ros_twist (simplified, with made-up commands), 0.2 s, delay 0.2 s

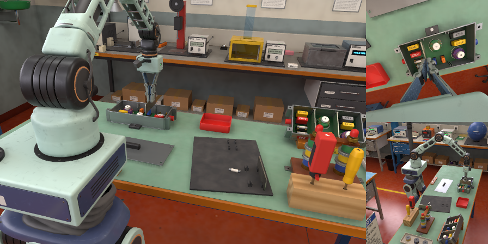R 615 23 114, 0 0 -100, 1 100 0, 2. Base. Camera -426 -371 555, 87 20 -45, 24 -97 3

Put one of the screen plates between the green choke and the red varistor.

twist: {linear: {x: 0.000, y: 0.001, z: -0.047}, angular: {x: 0.00, y: 0.00, z: 0.02}}
gripper: {position: 0.000}
cmd_vel: {linear: {x: 0.000, y: 0.000}, angular: {z: 0.00}}
